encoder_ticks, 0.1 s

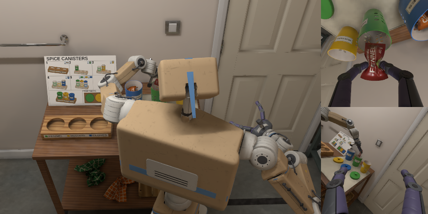R joints -19 48 8 142 -28 -3 119, 357 -180 374, 66 75 -7, 70 -57 43, 126, tips 0 -74 146, 0 74 147. L joints 59 36 -48 70 -53 -40 -3, 627 339 220, 65 0 -76, 0 100 0, 26, tips 0 21 147, 0 -22 147. Torso joints 600. Base. Camera -784 -208 1457, 67 25 -70, 37 -93 1
1827,2592,2140,3659,1726,2018,3406,126,0,-74,146,0,74,147,2718,2459,1501,2840,1449,1591,2019,26,0,21,147,0,-22,147,600,0,0,2048

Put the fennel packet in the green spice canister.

1826,2592,2140,3659,1726,2018,3405,126,0,-74,146,0,74,147,2693,2440,1469,2784,1545,1622,1957,12,0,18,145,0,-17,146,600,0,0,2048
